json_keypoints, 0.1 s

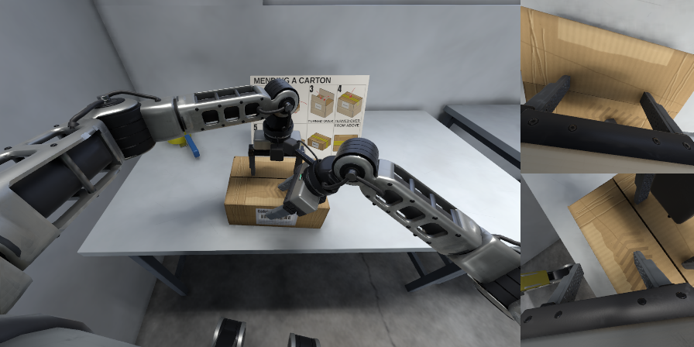R 392 20 119, 14 56 -82, 98 -21 2, 79. L 492 40 119, 1 0 -100, 14 -99 0, 110. Base. Head 10 46. Camera 118 14 489, 69 12 -72, 18 -98 0
{"right": {"points": [376.2, -47.6, 217.2, 344.0, 30.3, 118.4, 440.9, 9.3, 120.0]}, "left": {"points": [491.1, 40.1, 238.5, 501.0, -24.0, 118.5, 482.7, 104.6, 118.5]}, "base": [0.0, 0.0, 0.000], "head": [0.178, 0.798]}

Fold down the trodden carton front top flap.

{"right": {"points": [379.2, -48.0, 211.7, 330.3, 32.8, 113.3, 457.3, 5.2, 113.3]}, "left": {"points": [505.2, 49.8, 270.0, 511.0, 5.2, 150.0, 499.1, 94.3, 150.0]}, "base": [0.0, -0.1, 0.000]}
